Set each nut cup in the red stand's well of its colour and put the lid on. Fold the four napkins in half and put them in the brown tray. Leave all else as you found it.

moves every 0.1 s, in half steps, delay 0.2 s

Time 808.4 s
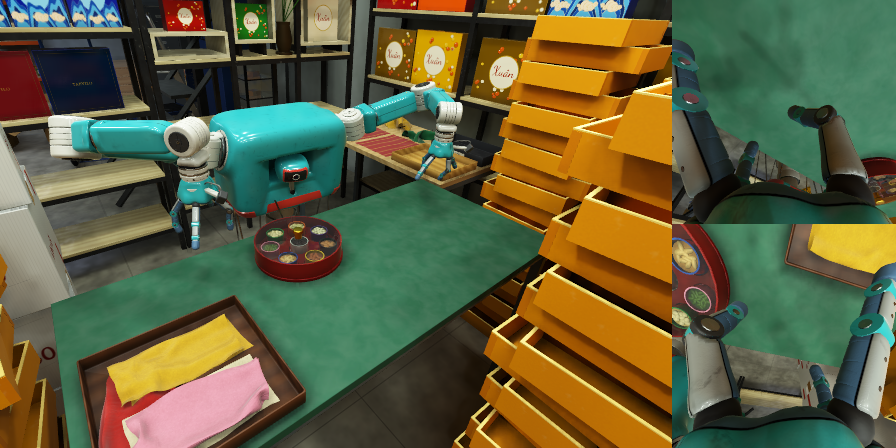C531 R425612429500600499401500489099t500444623i596500608m500557623r405500609e357568448 L591621537500600500558500418058t500515623i596500608m500444623r403500608e588571610

hold
hold
hold
hold
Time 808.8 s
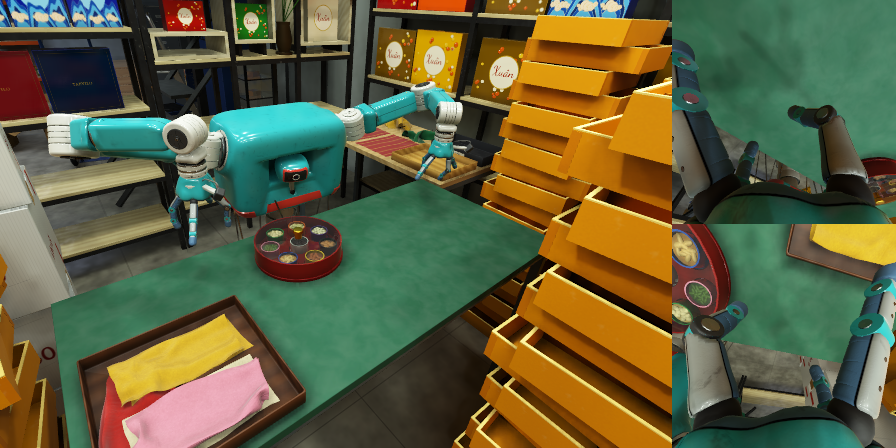C531 R424611431500600499400500490099t500444623i596500608m500557623r405500609e355567450 L591621537500600500558500418058t500515623i596500608m500444623r403500608e588571610

hold
hold
hold
hold
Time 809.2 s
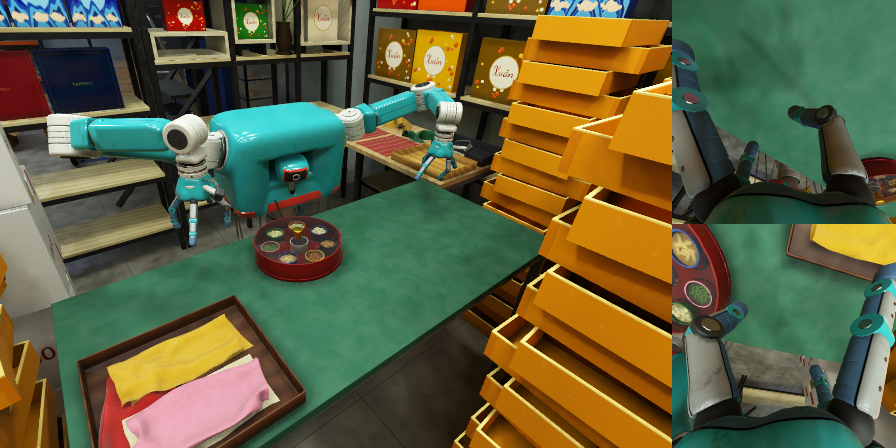C531 R424611431500600499400500490099t500444623i596500608m500557623r405500609e355567449 L591621537500600500558500418058t500515623i596500608m500444623r403500608e588571610

hold
hold
hold
hold
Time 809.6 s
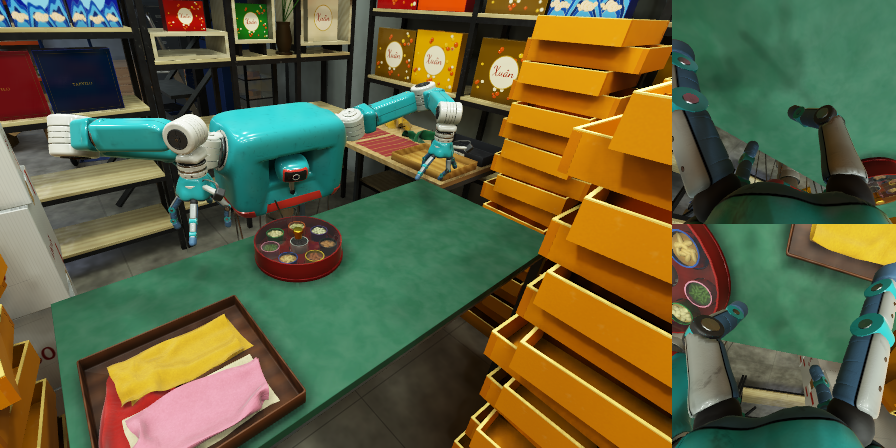C531 R424611431500600499400500490099t500444623i596500608m500557623r405500609e355567449 L591621537500600500558500418058t500515623i596500608m500444623r403500608e588571610

done
